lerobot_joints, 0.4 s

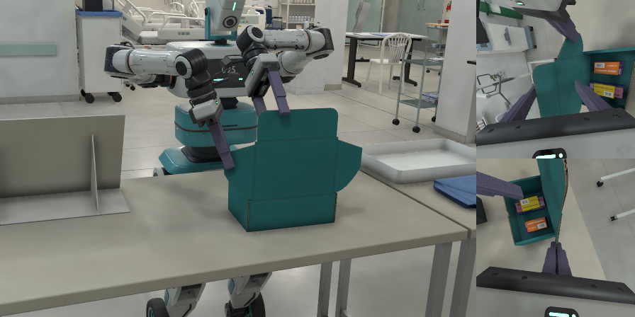R joints 106 30 -101 57 -63 78 -38, 638 -179 182, 16 33 -93, 89 -45 -1, 2. L joints 113 0 -95 70 -109 78 -16, 638 -56 279, 71 0 -71, -71 0 -71, 100. Torso joints 297. Base. Camera 1892 -666 607, -89 36 -29, 37 93 3
{"right_j1.pos": 105.7, "right_j2.pos": 29.8, "right_j3.pos": -101.2, "right_j4.pos": 56.6, "right_j5.pos": -63.4, "right_j6.pos": 77.7, "right_j7.pos": -38.1, "right_grip.pos": 2, "left_j1.pos": 112.9, "left_j2.pos": -0.4, "left_j3.pos": -95.5, "left_j4.pos": 70.2, "left_j5.pos": -109.5, "left_j6.pos": 78.1, "left_j7.pos": -16.0, "left_grip.pos": 78, "t1.pos": 296.7, "forward.pos": 0.0, "left.pos": 0.0, "turn_left.pos": 0.0}

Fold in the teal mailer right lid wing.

{"right_j1.pos": 106.0, "right_j2.pos": 30.2, "right_j3.pos": -101.5, "right_j4.pos": 57.4, "right_j5.pos": -63.2, "right_j6.pos": 77.6, "right_j7.pos": -37.6, "right_grip.pos": 0, "left_j1.pos": 113.6, "left_j2.pos": 2.5, "left_j3.pos": -95.9, "left_j4.pos": 83.7, "left_j5.pos": -110.6, "left_j6.pos": 81.5, "left_j7.pos": -6.0, "left_grip.pos": 78, "t1.pos": 296.5, "forward.pos": 0.3, "left.pos": 0.0, "turn_left.pos": 0.0}
